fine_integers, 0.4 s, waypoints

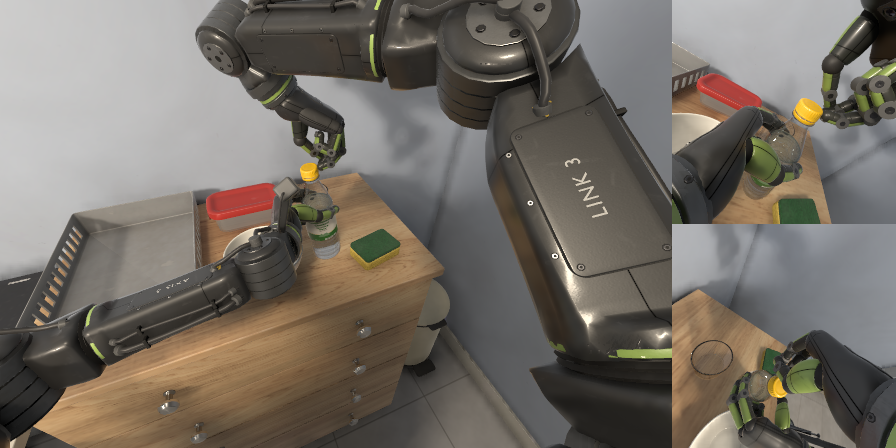R 541 -176 216, 0 -1 -100, -5 -100 1, 0, tips 32 58 112, 22 54 121, 4 47 117, -10 43 56, -22 42 50. L 542 -176 129, 37 -87 -33, -92 -39 -2, 48, tips 19 -14 125, 22 -76 126, 6 -77 125, -10 -43 56, -22 -42 51. Camera 103 -32 460, 71 -29 -64, -37 -93 0
54101,-17635,21624,31312,-838,-31,0,3214,5755,11174,2225,5377,12138,427,4740,11715,-1007,4328,5561,-2211,4189,5048,54229,-17608,12950,17808,-11958,12863,4759,1908,-1375,12450,2232,-7554,12552,605,-7713,12481,-1005,-4348,5586,-2185,-4210,5115

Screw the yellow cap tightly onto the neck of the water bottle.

54025,-17439,21649,31352,-1005,-27,0,2130,6730,10781,2075,4144,11686,536,4166,11579,-1069,4253,5555,-2167,4171,5077,54120,-17994,12837,17820,-11924,12822,3105,1617,-3672,12039,2135,-6056,12252,638,-6597,12192,-1039,-4285,5592,-2118,-4123,5194
